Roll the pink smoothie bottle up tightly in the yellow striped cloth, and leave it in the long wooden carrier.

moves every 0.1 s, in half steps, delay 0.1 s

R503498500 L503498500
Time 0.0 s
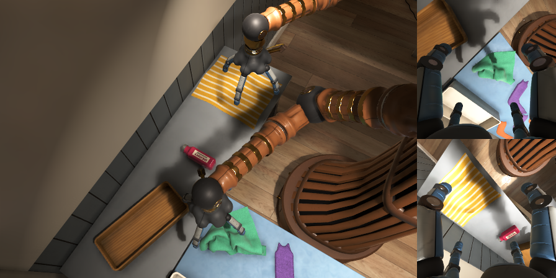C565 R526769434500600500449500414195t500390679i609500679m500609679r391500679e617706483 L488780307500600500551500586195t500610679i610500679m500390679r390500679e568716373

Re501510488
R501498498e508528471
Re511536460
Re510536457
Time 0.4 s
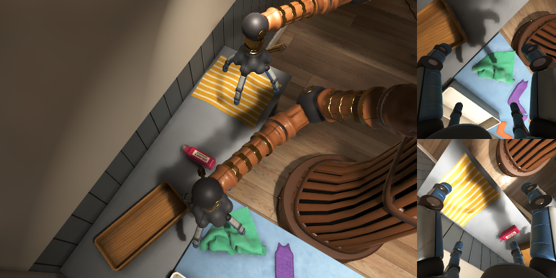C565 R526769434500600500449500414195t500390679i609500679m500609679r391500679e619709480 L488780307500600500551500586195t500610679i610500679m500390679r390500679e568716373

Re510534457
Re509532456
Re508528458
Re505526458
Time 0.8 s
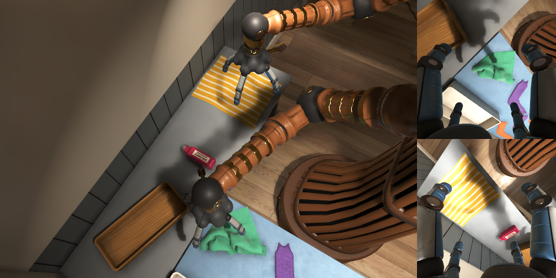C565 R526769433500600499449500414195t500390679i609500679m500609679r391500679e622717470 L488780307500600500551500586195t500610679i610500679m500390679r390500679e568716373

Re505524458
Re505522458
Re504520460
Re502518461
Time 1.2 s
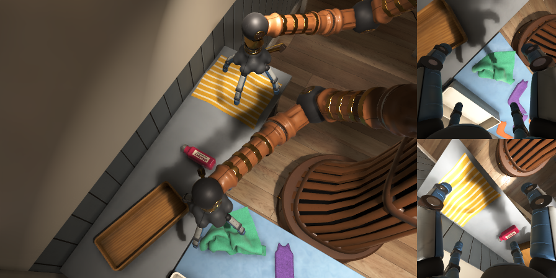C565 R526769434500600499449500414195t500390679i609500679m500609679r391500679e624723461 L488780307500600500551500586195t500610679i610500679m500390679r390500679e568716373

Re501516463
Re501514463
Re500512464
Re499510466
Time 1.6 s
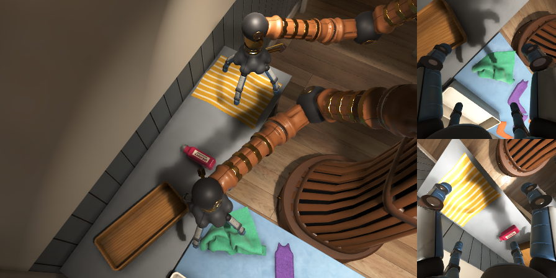C565 R526769433500600499449500414195t500390679i609500679m500609679r391500679e625727452 L488780307500600500551500586195t500610679i610500679m500390679r390500679e568716373

Re499508469
Re498508470
Re498508470
Re497506472
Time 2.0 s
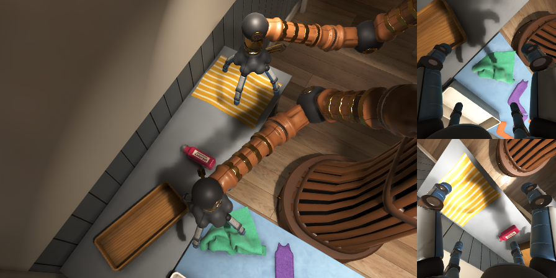C565 R526769433500600500449500414195t500390679i609500679m500609679r391500679e625729444 L488780307500600500551500586195t500610679i610500679m500390679r390500679e568716373

Re497504475
Re497504475
Re496504476
Re497502478
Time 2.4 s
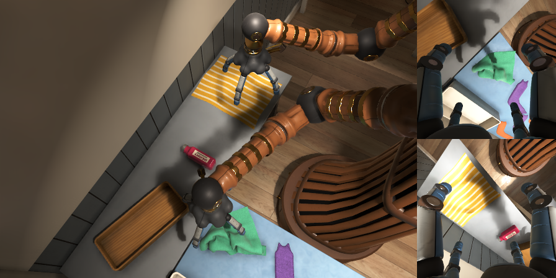C565 R526769433500600500449500414195t500390679i609500679m500609679r391500679e625731438 L488780307500600500551500586195t500610679i610500679m500390679r390500679e568716373

R509502502502502501500t500504500i496500500m500496500r504500500 L503500502t500496500i495500500m500505500r505500500
R523508503502506501500t500510500i490500500m500490500r510500500 L505504509500504500500t500490500i490500500m500510500r510500500
R542516508500510500500t500512500i488500500m500488500r512500500 L508508522499510502500t500488500i488500500m500512500r512500500
R568526510500516500500t500510500i489500500m500489500r511500500 L511514534497514500500t500490500i489500500m500511500r511500500
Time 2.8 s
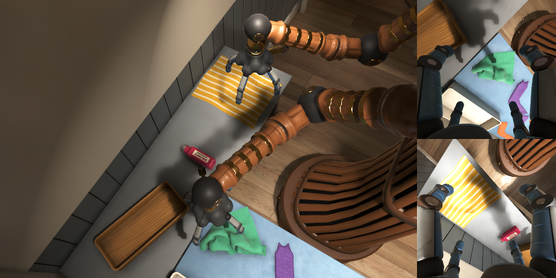C565 R529771434500600500446500416185t500397679i602500679m500603679r397500679e627732433 L488781308500600500553500585186t500603679i602500679m500398679r398500679e569716373

R586534514500522500500t500507500i489500500m500489500r511500500 L517522544497518500500t500493500i489500500m500511500r511500500
R596540514500524500500t500505500i489500500m500489500r511500500 L519526553496522502500t500495500i489500500m500511500r511500500
R597542515500524500500t500505500i489500500m500489500r511500500 L520530559496526502500t500495500i489500500m500511500r511500500
R597542512501524498500t500506500i489500500m500489500r511500500 L519532560497526500500t500494500i489500500m500511500r511500500
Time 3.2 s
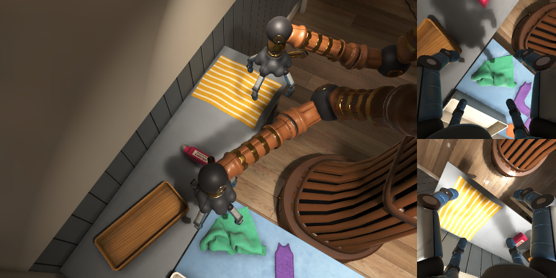C565 R548779437499600499433499426162t500407679i589500679m500589679r411500679e645738425 L491787319499600497565503576162t500593679i589500679m500411679r411500679e579718375

R596542514501526498500t500507500i489500500m500489500r511500500 L516532561497526500500t500492500i489500500m500511500r511500500
R596542514501526498500t500508500i489500500m500489500r511500500 L516532561497526500500t500492500i489500500m500512500r512500500
R596542514501524498500t500509500i489500500m500489500r511500500 L519532560497526500500t500491500i488500500m500512500r512500500
R597540515501524498500t500509500i489500500m500489500r511500500 L519532560497526500500t500491500i488500500m500512500r512500500
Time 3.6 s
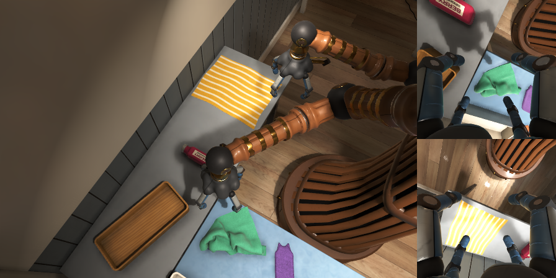C565 R569788440499600499420499440141t500416679i576500679m500576679r424500679e664739410 L495794332498600494579505561140t500584679i576500679m500424679r424500679e591719377

R599540514501524498500t500509500i488500500m500488500r512500500 L519532560496524499500t500491500i495500500m500505500r505500500
R597542512503524500500t500509500i488500500m500488500r512500500e569484447 L519530560496526502500t500491500i495500500m500505500r505500500
R595542511503526500500t500509500i488500500m500488500r512500500 L519530560496526502500t500491500i496500500m500503500r503500500
R597540512501526498500t500511500i488500500m500488500r512500500e562478457 L520532559497526500500t500495500i499500500m500501500r501500500
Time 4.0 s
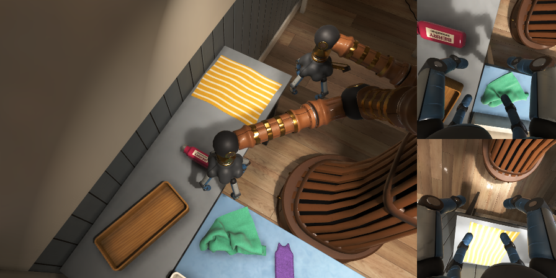C565 R591798444499600500410499456116t500427679i563500679m500563679r437500679e681736396 L499802346496600492590508543121t500573679i568500679m500432679r433500679e601720376

R596540514501524498500t500512500i487500500m500487500r513500500e562476470 L517530556497524500500t500494499i489500498m500511498r511500498
R589538513501522498500t500512500i487500500m500487500r513500500e561476477 L515526550497520500500t500499500i499500500m500501500r501500500
R578534510500520500500t500512500i494500500m500494500r506500500e547480476 L512520540499518502500t500497500i496500500m500504500r504500500
R558524507500516500500t500513500i495500500m500495500r505500500 L509514527500512500500t500498500i504500501m500496501r496500501
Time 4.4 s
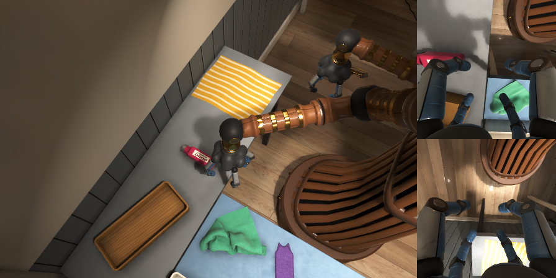C565 R611807447500600499404500474087t500441679i548500679m500548679r452500679e695731388 L502808358494599490596509527109t500567679i562500678m500438678r438500678e608720375

R536514503501510498500i498500499 L506508515500508500500
R516504500t500506498i488500497m500488497r512500497 L502504507
R504500498t500502500i499500500m500499500r501500500 Lt500499500
Rt500504499i496500499m500496499r504500499
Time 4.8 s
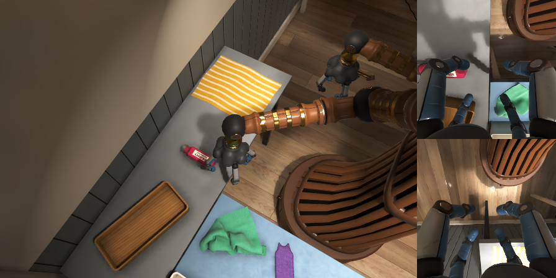C565 R618810448500600500402500480069t500452678i541500678m500541678r459500678e700728384 L503810362493599489597509522110t500565679i564500679m500436679r436500679e610721374

Rt500511497i490500496m500490496r511500496
Rt500502500i503500500m500503500r497500500
Rm500505501r495500501
R502498497i509500503 L502498497
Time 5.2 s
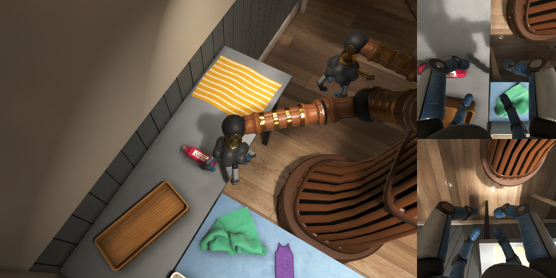C565 R618810448500600500402500480059t500459677i538500677m500538677r462500677e700728384 L503810361493599490597509522110t500565679i565500679m500435679r435500679e610721374

hold
hold
R500498497
Le499510482
Le503524457
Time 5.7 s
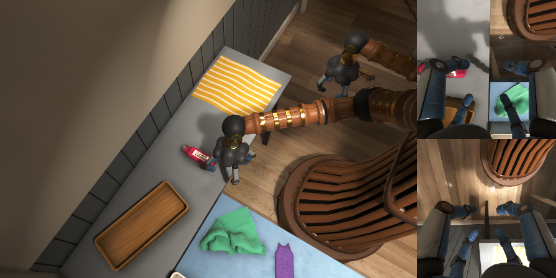C565 R618810448500600500402500480069t500455679i545500679m500544679r456500679e700728384 L503810361493599490597509522110t500565679i565500679m500435679r435500679e610721374

L501498496e502532446
Le500532444
Le497530442
Le496528441
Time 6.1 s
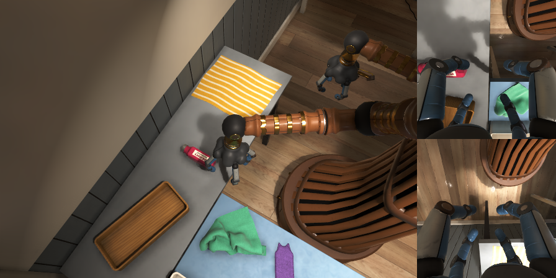C565 R618810447500600500402500480069t500455679i545500679m500544679r456500679e700728384 L503810361493599489597509522110t500565679i565500679m500435679r435500679e611727364

Le493526441
Le490522441
L501500498e487520442
Le486518443
